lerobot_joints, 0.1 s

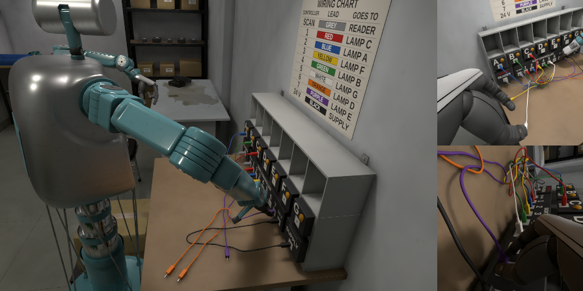R joints 81 80 -122 92 -124 -8 153, 465 -475 58, 54 -32 -78, 50 86 0, 3, tips 17 35 124, 16 60 126, 6 45 62. L joints 117 83 -116 130 113 -39 10, 360 197 289, -23 -46 -86, -83 56 -8, 16, tips 15 -25 124, 16 -68 125, 6 -43 74. Torso joints 355. Base. Camera -150 -930 692, 57 69 -46, 78 -62 3
{"right_j1.pos": 81.3, "right_j2.pos": 79.7, "right_j3.pos": -122.1, "right_j4.pos": 91.9, "right_j5.pos": -124.4, "right_j6.pos": -7.8, "right_j7.pos": 152.7, "right_grip.pos": 3, "right_thumb_x.pos": 16.8, "right_thumb_y.pos": 35.0, "right_thumb_z.pos": 124.2, "right_index_x.pos": 16.1, "right_index_y.pos": 60.3, "right_index_z.pos": 126.1, "right_middle_x.pos": 6.4, "right_middle_y.pos": 45.4, "right_middle_z.pos": 62.4, "left_j1.pos": 117.1, "left_j2.pos": 83.0, "left_j3.pos": -116.2, "left_j4.pos": 130.4, "left_j5.pos": 112.6, "left_j6.pos": -38.7, "left_j7.pos": 9.9, "left_grip.pos": 17, "left_thumb_x.pos": 15.1, "left_thumb_y.pos": -24.7, "left_thumb_z.pos": 124.2, "left_index_x.pos": 15.5, "left_index_y.pos": -68.3, "left_index_z.pos": 125.2, "left_middle_x.pos": 6.4, "left_middle_y.pos": -43.2, "left_middle_z.pos": 74.0, "t1.pos": 355.3, "forward.pos": 0.0, "left.pos": 0.0, "turn_left.pos": 0.0}

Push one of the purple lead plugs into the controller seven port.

{"right_j1.pos": 79.8, "right_j2.pos": 84.1, "right_j3.pos": -117.9, "right_j4.pos": 98.0, "right_j5.pos": -121.7, "right_j6.pos": -4.2, "right_j7.pos": 147.8, "right_grip.pos": 5, "right_thumb_x.pos": 16.8, "right_thumb_y.pos": 33.0, "right_thumb_z.pos": 124.2, "right_index_x.pos": 15.9, "right_index_y.pos": 61.1, "right_index_z.pos": 126.0, "right_middle_x.pos": 6.3, "right_middle_y.pos": 45.4, "right_middle_z.pos": 62.3, "left_j1.pos": 117.1, "left_j2.pos": 83.2, "left_j3.pos": -116.1, "left_j4.pos": 130.5, "left_j5.pos": 112.5, "left_j6.pos": -38.8, "left_j7.pos": 9.9, "left_grip.pos": 17, "left_thumb_x.pos": 14.9, "left_thumb_y.pos": -24.5, "left_thumb_z.pos": 124.2, "left_index_x.pos": 15.4, "left_index_y.pos": -68.1, "left_index_z.pos": 125.1, "left_middle_x.pos": 6.4, "left_middle_y.pos": -43.3, "left_middle_z.pos": 73.9, "t1.pos": 355.3, "forward.pos": -0.2, "left.pos": 0.1, "turn_left.pos": 0.0}
